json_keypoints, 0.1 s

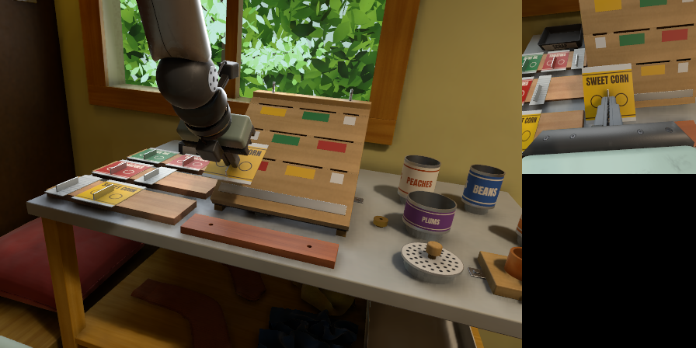R 568 -27 122, 72 -1 -70, -1 -100 0, 2. Base. Camera -10 -257 326, 90 27 -34, 31 -95 6
{"arm": {"points": [482.0, -26.6, 205.8, 568.1, -16.4, 122.1, 567.9, -38.2, 122.1]}, "base": [0.0, 0.0, 0.000]}

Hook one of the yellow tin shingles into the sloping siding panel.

{"arm": {"points": [478.4, -77.7, 194.1, 570.1, -68.6, 116.7, 570.0, -88.8, 116.7]}}
